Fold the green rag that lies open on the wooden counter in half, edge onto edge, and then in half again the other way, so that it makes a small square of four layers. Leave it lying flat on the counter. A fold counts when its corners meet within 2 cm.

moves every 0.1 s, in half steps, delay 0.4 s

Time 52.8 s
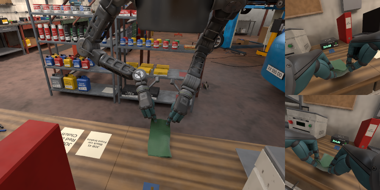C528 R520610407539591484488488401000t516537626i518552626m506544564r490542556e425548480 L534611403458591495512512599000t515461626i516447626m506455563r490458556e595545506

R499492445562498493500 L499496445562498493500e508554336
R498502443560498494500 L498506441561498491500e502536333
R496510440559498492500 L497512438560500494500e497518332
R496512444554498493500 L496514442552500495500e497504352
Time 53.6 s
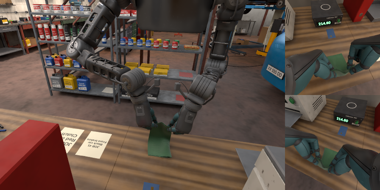C528 R518606391545573551492560420000t516537626i518552626m506545563r490543556e430545447 L533607386464573559507440579000t515461626i516446626m506455562r489457556e598564456

hold
hold
hold
R498514488506502499500 L496512487506502499500e501494471
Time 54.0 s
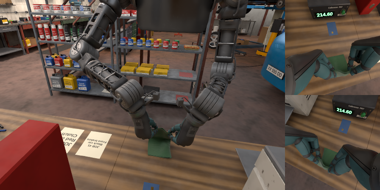C528 R518607385546560565494575434000t516537626i518552626m506545563r490543556e436545438 L532608380465560572506425565000t515461626i516446626m506455562r489457556e598563440

R496528474512504498500 L491524473512504498500e502488443
R494538463514504498500 L493536459514504498500e500482427
R492544465512504498500 L494542463512504500500e498480431
R492550477508502499500 L496544474508502501500e503482445
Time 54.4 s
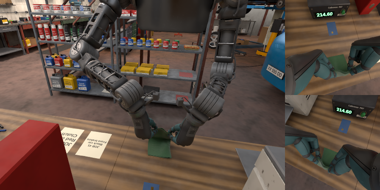C528 R518607385546560565494575434000t516537626i518552626m506545563r490543556e437545437 L532608380465560572506425566000t515461626i516446626m506455562r489457556e598562438

R495548485 L497542482e505486461
R498538490 L498534490e506490475
R499530494 L499526494e505492483
R499518496 L499514496
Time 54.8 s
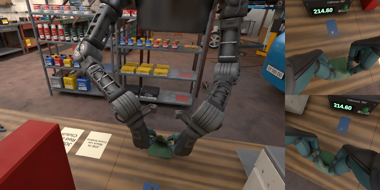C528 R517613379549554569494581441000t516537626i518552626m506545563r490543556e443546433 L531614374468554578507419559000t515461626i516446626m506455562r489457556e598560427

R500506500 L500506498
hold
hold
hold
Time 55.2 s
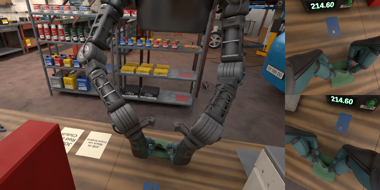C528 R516622377549553569494581442000t516537626i518552626m506545563r490543556e447546431 L530621371468553579507418557000t515461626i516446626m506455562r489457556e599557421

Rt501515495i501488496m500500501 L500498500t501485495i502514495m500500501r500500501
R500498500t500509497i499495498m500499505r500498504 Lt500492497i501507498m500501505r501502504e509498492
R500496500t500500498i498504499m500499509r500497507 L500496500t500501498i500498499m500501506r500500506
R502494498t500499499i498505500m500501508r500499506 L500494498t500502499i500497499m500502508r501502508
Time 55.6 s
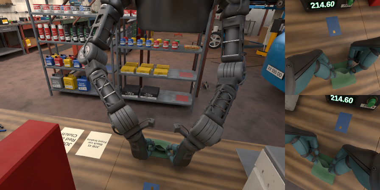C528 R516622377549553569494581442000t516537626i518552626m506545563r490543556e448546431 L530622371468553579507419558000t515461626i516446626m506455562r489457556e599557421

R499494492t501493499i499510499m500500506r500499506 L499492492t500507499i499489499m500501507r500502507
R498492486m500499503r500500504 L498492486t500503499i499493498m500500506r500502504
R498482478494500501500t500492500i499508500m500499502r500499503 L498482478494500499500t500507500i499490500m500500502r500501502e509492484
R498470476484500503500i499505500 L498472476484500501500t500505500m500499501e528492487
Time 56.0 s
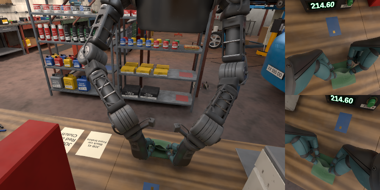C528 R516622377549553569494581442000t515538624i516554626m506544569r490541561e447547431 L530621371468553579507419558000t515463625i516447626m506456567r490458560e601557420

R497460482465500506500t500495500i500504500 L501460482462500504500t500506501i499494501e553500515
R497458492444500508500t500496500i500504500 L497458494444500508500t500505500e567510547
R493474507435502509500 L493474509434500507500i500497500
R490494512432502508500t500497500i500503500 L489496516432502508500t500503500i500497500
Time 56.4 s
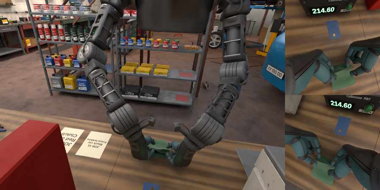C528 R515618373549557567493578438009t515530624i515564625m506544574r490540566e446545430 L530618367468557576507422562008t515469624i515436625m506457574r490460566e603555417

R488508512434502507500 L483508517435502509500i500498500
R488514514441502508500t500498500i500502500 L481512520441502508500t500502500i500498500
R490512512452502506500 L483512517452502506500
R491508506466502504500 L488510512466502504500
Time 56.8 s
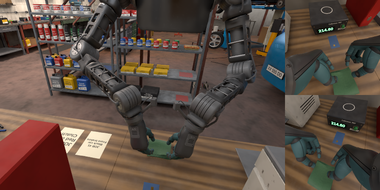C528 R514614371545579542489551415014t515526624i515568625m506544574r490540566e437545438 L529613366465579551510449585014t515474624i515433626m506456574r490460566e612557425

R494506501480500503500 L492504503482502503500
R498504500492500501500
hold
hold
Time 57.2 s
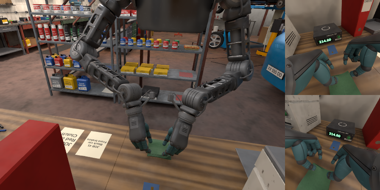C528 R512616372542590509487516402017t515524624i516569625m506544574r490540566e430548453 L526616368462590519513485598017t515476624i515431626m506456574r490460566e619559439

hold
R500508500496500501500 L502510500494498501500
R500518500492500501500 L502520502490500502500
R499532504486500502500 L501534506486500502500
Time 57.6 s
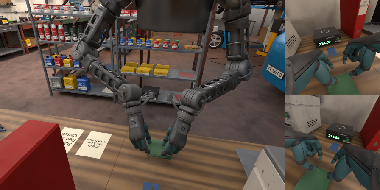C528 R512617372542591504487510401017t515524624i516570625m506544574r490540566e430549456 L525616368461591515514490598018t515476624i515431626m506456574r490460566e619560442

R499540504482500503500 L501538504482500503500
R499538504482500503500 L499536504484500503500
R501528504486500502500 L499526504488500502500
R500514502 L500514500492500499500
hold
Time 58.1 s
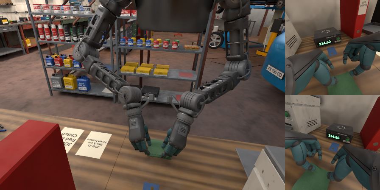C528 R512621372541591497487503401018t515524624i516570625m506544574r490540566e433551460 L525621368460591508514497599018t515476624i515430626m506456574r490460566e618560446

R500502500
hold
hold
hold
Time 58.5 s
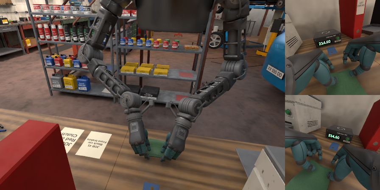C528 R512625372540591490487495401018t515524624i516570625m506544574r490540566e435553463 L525625368459591502514504599018t515476624i515430626m506456574r490460566e617561449

R500482498t500498500i499502500 L500484498t500502500i500498500
R500464498t500496500i499504500 L502466498t500505500i500496500
R496448501e475486496 L504450499
R490446510500500502500t500495500i500504500e468482501 L513446506t500505500i500496500
R473442533503502506500e454474518 L534442521501500496500
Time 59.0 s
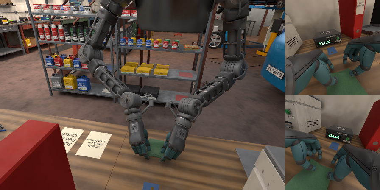C528 R512626372540591490487495401018t515524624i516570625m506544574r490540566e435553463 L525625368459591501514505599018t515476624i515430626m506456574r490460566e617561449

R455440558504502510500t500495500i500504500e441464536 L561438536503502491500t500504500i500495500
R439440582506502511500e428450551 L586438554502502487500e592462527
R429440593506504513500t500495500i500505500e423436558 L600440562502502486500t500504500i500495500
R425444596508504513500 L602444564503502483500t500503500
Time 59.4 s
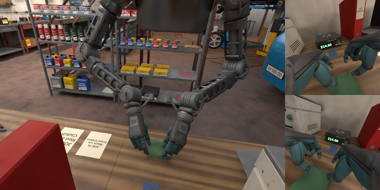C528 R510616373539592490487495401024t515519624i515574625m506544574r490540566e429550464 L527615369459591501514505599025t515481624i515426626m506456574r490460566e622560450

R430452591506502513500t500495500i500505500 L594452561504504485500t500505500i500496500
R445466570506502511500 L573464546502504487500
R464476549503502508500 L552476532501502492500
R480488524503500504500 L527488514501500496500
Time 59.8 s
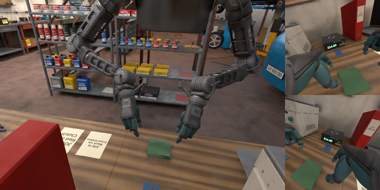C528 R499605387532594492485497401030t515515624i515578625m506544574r490540566e418542472 L542604378466594502515503599031t515484624i515422626m506456574r490460566e636553455

L509496507
hold
hold
hold
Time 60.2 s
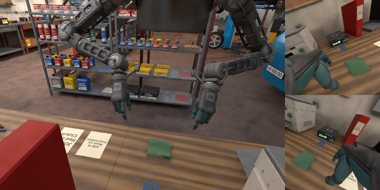C528 R488597402525597495483500401037t515511624i515582625m506544574r490540566e407529481 L558597388475597504517500599037t515489624i515418626m506456574r490460566e651542460

hold
hold
hold
hold
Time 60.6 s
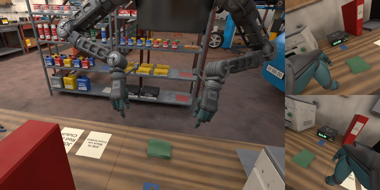C528 R487596403525597496483500401037t515511624i515583625m506544574r490540566e406527481 L559596389475597504517500599037t515489624i515418626m506456574r490460566e652541460

hold
hold
hold
hold
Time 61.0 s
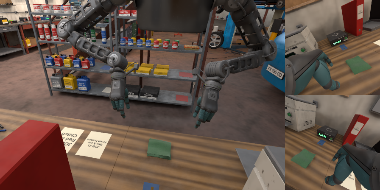C528 R487597403525597496483500401037t515511624i515583625m506544574r490540566e406527481 L559596389475597505517500599037t515489624i515418626m506456574r490460566e652541460

hold
hold
hold
hold
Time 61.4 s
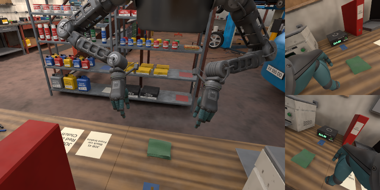C528 R487597403525597496483500401037t515511624i515583625m506544574r490540566e406527481 L559596389475597505517500599037t515489624i515418626m506456574r490460566e652541460

done
